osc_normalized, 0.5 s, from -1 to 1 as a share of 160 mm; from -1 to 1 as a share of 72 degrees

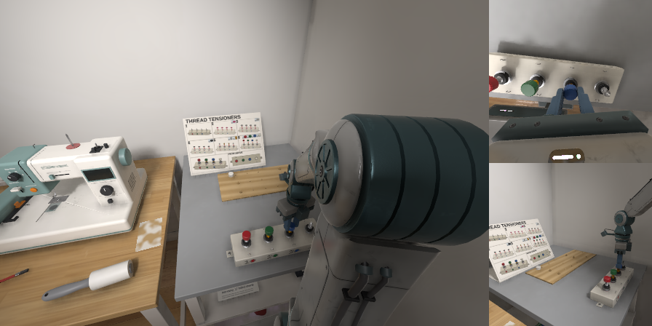R 358 -125 98, 0 0 -100, 18 -98 0, 27. Base. Camera 9 128 633, 79 -20 -57, -25 -97 0

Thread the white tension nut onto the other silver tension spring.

[0.025, 0.008, 0.031, -0.001, 0.000, 0.011, 0.24, 0.000, 0.000, 0.000]
